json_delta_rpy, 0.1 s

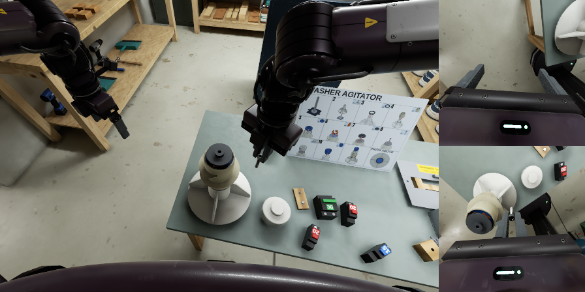R 399 -82 1056, -2 3 -100, -66 -75 -1, 12. L 502 339 1022, 0 0 -100, -50 -87 0, 110. Base. Camera 129 5 1464, 58 3 -81, 5 -100 0

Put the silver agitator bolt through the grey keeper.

{"right": {"position": {"x": 4.8, "y": 19.2, "z": 6.8}, "rotation": {"roll": -0.4, "pitch": -0.1, "yaw": 3.0}, "grip": 0.00}}
